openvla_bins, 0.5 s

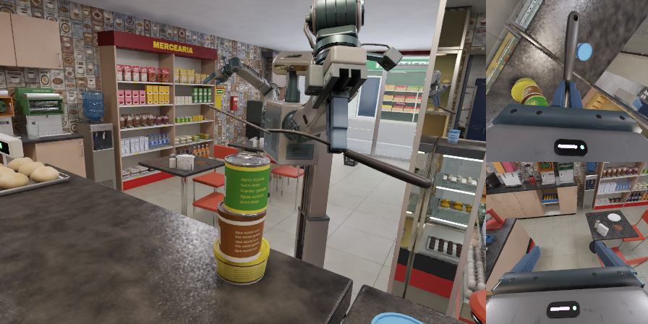R -197 -492 1903, -73 33 60, 58 -18 79, 110. L 134 -26 439, -7 98 -21, 2 -21 -98, 8. Camera 337, 5 -97 -24

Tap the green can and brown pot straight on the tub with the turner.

128 128 128 128 128 128 255 147 196 136 140 70 109 0
